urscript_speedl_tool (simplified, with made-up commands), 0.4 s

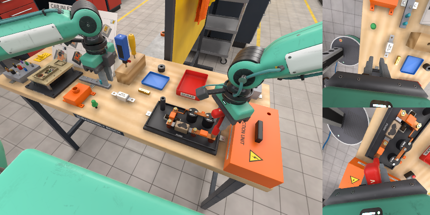R 188 413 280, 0 100 0, -29 0 96, 21. L -196 376 442, 0 100 0, 38 0 92, 18. Base. Camera 546, 0 77 64, 100 0 0

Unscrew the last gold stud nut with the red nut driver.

right: speedl(in_tool([-0.001, -0.002, 0.018, 0.00, 0.01, 0.60]), a=5)
right: rq_move(255)
left: speedl(in_tool([0.000, 0.000, 0.000, 0.00, 0.00, 0.00]), a=5)
left: rq_move(212)
set_base([0.000, 0.000, 0.000])
